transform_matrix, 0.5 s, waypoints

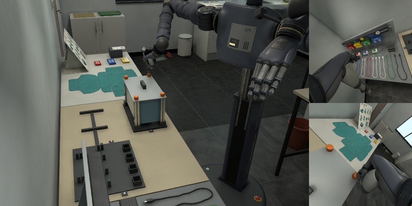R 212 -502 1018, 2 -1 -100, -25 -97 0, 0, tips 21 43 81, 18 43 123, 6 43 74, -10 40 66, -22 39 60. L 597 334 1325, 0 0 -100, -100 0 0, 96, tips 15 12 123, 21 -106 124, 4 -106 125, -13 -107 122, -28 -104 102. Base. Camera 1279 595 1638, -63 -62 -48, -70 71 1
right matrix: 0.969 -0.245 0.021 0.212 -0.245 -0.969 -0.010 -0.502 0.022 0.005 -1.000 1.018; gripper: 0.000; thumb: 0.021 0.043 0.081; index: 0.018 0.043 0.123; middle: 0.006 0.043 0.074; ring: -0.010 0.040 0.066; little: -0.022 0.039 0.060
left matrix: 0.001 -1.000 0.001 0.597 -1.000 -0.001 -0.003 0.334 0.003 -0.001 -1.000 1.325; gripper: 0.096; thumb: 0.015 0.012 0.123; index: 0.021 -0.106 0.124; middle: 0.004 -0.106 0.125; ring: -0.013 -0.107 0.122; little: -0.028 -0.104 0.102
base: 0.000 0.000 0.000

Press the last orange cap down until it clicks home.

right matrix: 0.970 -0.243 0.002 0.213 -0.243 -0.970 0.002 -0.502 0.001 -0.002 -1.000 1.063; thumb: 0.021 0.044 0.081; index: 0.017 0.051 0.126; ring: -0.010 0.040 0.067
left matrix: 0.001 -1.000 -0.001 0.599 -1.000 -0.001 0.000 0.330 0.000 0.001 -1.000 1.325
